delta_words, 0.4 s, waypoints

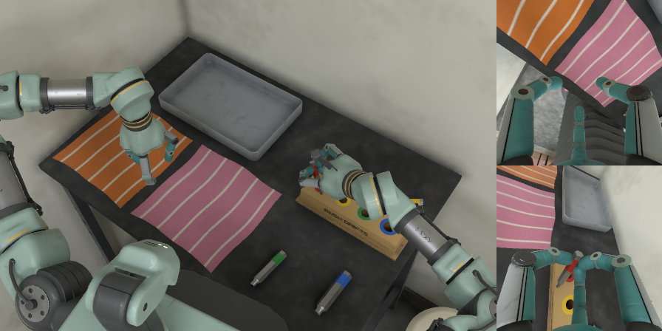R 98 1012 723, -42 56 71, 87 2 50, 7, tips 0 -19 133, 5 5 132, -8 5 132. L -263 984 720, 0 100 0, 84 0 54, 60, tips 0 38 147, 33 -19 147, -33 -19 147. Base. Camera 1153, -4 81 58, 100 5 0

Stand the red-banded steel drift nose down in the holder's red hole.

R right 20 down 8 away 11 tipaway 21 cw 3 tipleft 12 close 7t500504498i497496497m502498498 L right 0 open 1t500500500i500500500m500500500 B500500500
